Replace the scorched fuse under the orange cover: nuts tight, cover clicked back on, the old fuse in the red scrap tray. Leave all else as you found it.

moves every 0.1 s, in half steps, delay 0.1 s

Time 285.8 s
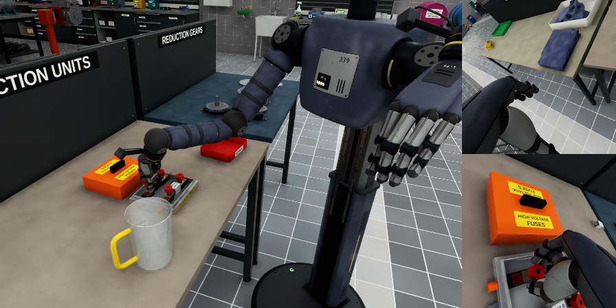C529 R434649471500600500449500586023t515527625i524564626m506565627r490540566l479539559e505609505 L561553347500600500582500558096t515512623i521394624m504394625r487393622l472396602e645554354

R501500502500420500500i500494500
R502500499500400500500t500508498i499498499m500496498e509516606
R502500499500392500500t501515496i499496498m500492497r500500497l500500498
R503500500499390498500t501521494i498494497m500490496
R503498500499390498500t501519495i499493498r500500497l500500497e487472614
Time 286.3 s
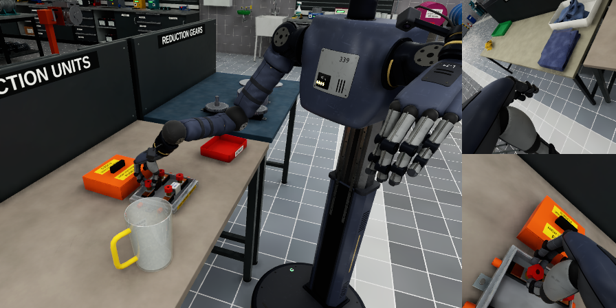C529 R434649471500600500401500516020t516528624i524563625m506564625r490540564l479540558e507612532 L562553347500600500582500558096t515512623i521394624m504394625r487393622l472396602e645554354

R501498502500390500500i499492498r500500497
R500498500498390501500t500517495r500500497l501500498
R500496500497392500500r500500497l501501498
R500496500499402498500
R498496501499410498500m500489496r500500497l500500498
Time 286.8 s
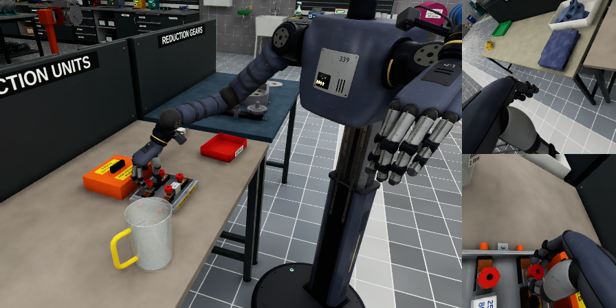C529 R435649471500600501432501427020t515529624i524562626m506564625r490540560l479540555e498598553 L561553348500600500582500558096t515512623i521394624m504394625r487393622l472396602e645553354

R498496501497412500500
R498496501497412500500r500501497l500500498
R498496501499412498500
R497496500499404498500
R497496500500398500500r499501499l500501499
